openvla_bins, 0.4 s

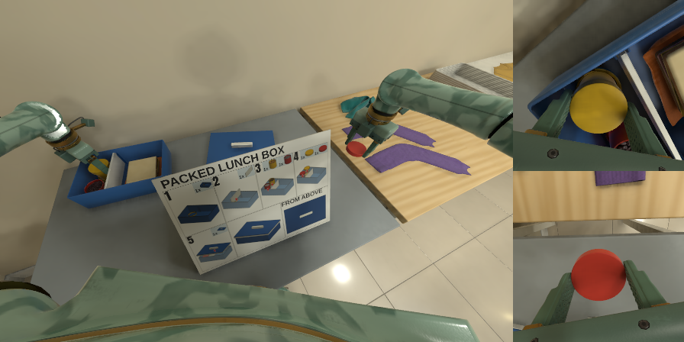R 348 -82 589, 1 58 82, 56 68 -48, 62. L -570 -16 620, 0 58 82, 89 38 -27, 62. Base. Head 7 54. Camera 551, 0 -58 -81

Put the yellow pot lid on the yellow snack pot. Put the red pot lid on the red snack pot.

128 128 128 128 128 128 117 128 124 123 128 128 128 115 128 128 128 128 128
